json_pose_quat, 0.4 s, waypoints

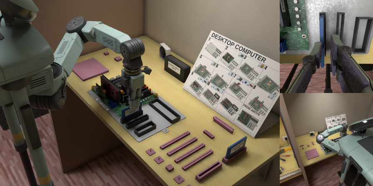R 521 -129 947, 0 0 -100, -1 -100 0, 14. Base. Camera -71 -976 1761, 48 65 -60, 80 -59 0
{"arm": {"position": [0.521, -0.129, 0.947], "rotation": [0.001, 1.000, -0.003, 0.000], "gripper": 0.014}, "base": [0.000, 0.000, 0.000]}

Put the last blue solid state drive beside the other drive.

{"arm": {"position": [0.555, -0.275, 0.963], "rotation": [0.000, 1.000, -0.003, 0.000], "gripper": 0.020}}
